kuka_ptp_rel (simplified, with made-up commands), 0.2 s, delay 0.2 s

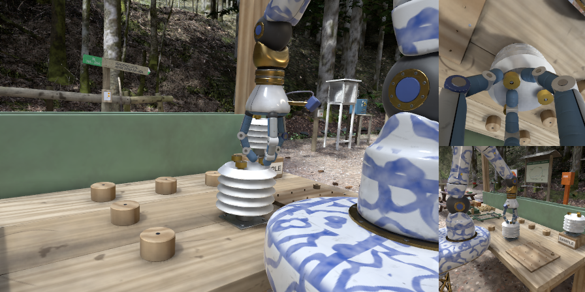R joints 8 6 3 133 0 41 -96, 371 -23 141, 0 0 -100, -4 100 0, 28, tips 0 -22 147, 20 11 147, -19 11 147. Torso joints 521. Camera -109 438 266, 80 -57 -16, -58 -82 4

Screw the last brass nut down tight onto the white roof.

PTP_REL {A1 1.71, A2 -0.05, A3 1.87, A4 0.07, A5 -0.41, A6 -0.11, A7 -22.92}
GRIP(28.4)
